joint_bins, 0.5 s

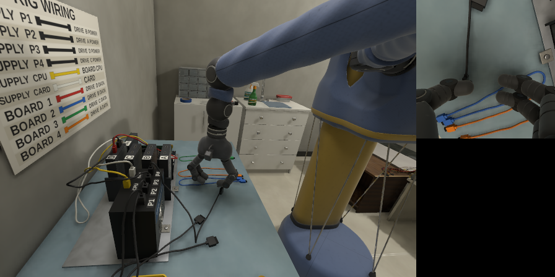R joints 100 30 106 112 68 -2 -116, 269 -828 831, 3 -1 -100, -42 -91 0, 36, tips 0 -30 159, 15 28 160, -15 28 161. Torso joints 684. Base. Camera 787 -902 1231, -91 9 -41, 7 100 7

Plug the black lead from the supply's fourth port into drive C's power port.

129 122 130 135 128 122 123 60 128 128 128 128 128 128 128 128 128 128 128 128 128
